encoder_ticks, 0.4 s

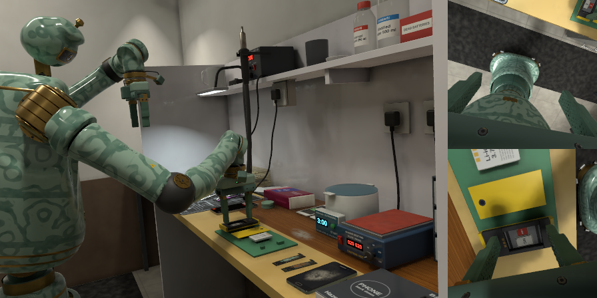R joints 56 24 -39 86 98 -139 1, 550 -205 799, 0 0 -100, -100 5 0, 66. L joints 134 13 -89 109 -91 106 -118, 347 -5 1093, 0 0 -100, 0 -100 0, 110. Torso joints 251. Camera 49 -1081 1103, 47 88 -10, 87 -48 -8
2683,2318,1602,3025,3158,469,2063,66,3570,2197,1037,3288,1009,3258,704,110,251

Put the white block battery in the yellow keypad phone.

2668,2395,1658,3035,3192,460,1996,66,3570,2197,1037,3288,1010,3258,704,110,251
